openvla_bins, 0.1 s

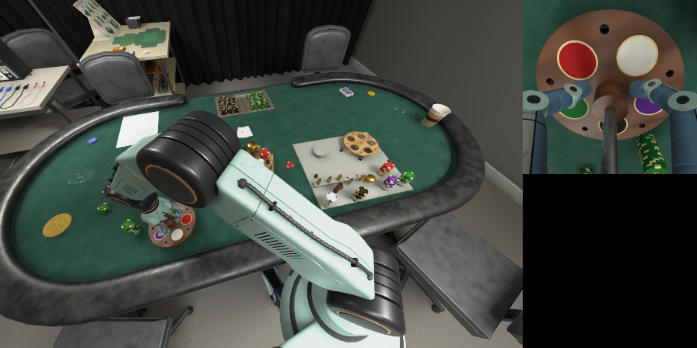R -351 181 670, -1 56 83, -81 49 -33, 48, tips 0 -32 147, 27 16 146, -28 16 147. Base. Camera 1477, 0 -56 -83

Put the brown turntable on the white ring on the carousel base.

128 121 118 128 128 128 80 128 132 128 124 126 128 130 127 129 128 128 128
